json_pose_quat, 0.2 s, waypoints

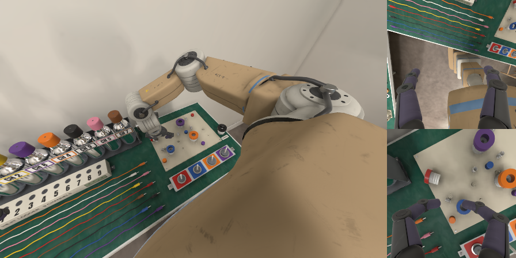R 453 -250 105, 25 -25 -94, -73 -68 -1, 39, tips 0 -28 131, 0 27 131. L 294 184 448, 0 0 -100, 0 -100 0, 126, tips 0 75 146, 0 -74 147. Base. Head -49 51. Camera 68 -58 664, 41 -48 -77, -76 -65 0
{"right": {"position": [0.453, -0.250, 0.105], "rotation": [0.067, 0.902, -0.392, 0.166], "gripper": 0.039, "thumb": [0.000, -0.028, 0.131], "index": [0.000, 0.027, 0.131]}, "left": {"position": [0.294, 0.184, 0.448], "rotation": [0.000, 1.000, 0.000, -0.001], "gripper": 0.126, "thumb": [0.000, 0.075, 0.146], "index": [0.000, -0.074, 0.147]}, "base": [0.000, 0.000, 0.000], "head": [-0.861, 0.883]}

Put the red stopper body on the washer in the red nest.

{"right": {"position": [0.465, -0.249, 0.105], "rotation": [0.051, 0.879, -0.447, 0.158], "gripper": 0.060, "thumb": [0.000, -0.039, 0.138], "index": [0.000, 0.038, 0.139]}, "head": [-0.860, 0.882]}
